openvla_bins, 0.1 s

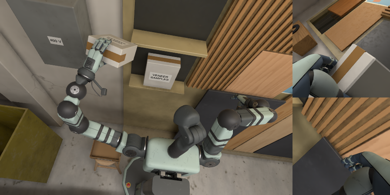R 555 47 1029, -13 50 86, 7 -86 51, 81, tips 13 -10 103, 18 89 104, 3 90 105, -11 90 102. L -157 -187 664, 36 -57 74, -25 70 67, 78, tips 13 9 104, 17 -84 104, 3 -79 106, -11 -80 103. Camera 2170, 12 -50 -86

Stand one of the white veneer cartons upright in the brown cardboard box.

128 128 128 128 128 128 255 128 128 128 128 128 128 128 128 128 128 128 128 118 136 143 123 127 129 198 128 128 128 128 128 128 128 128 128 128 128 128
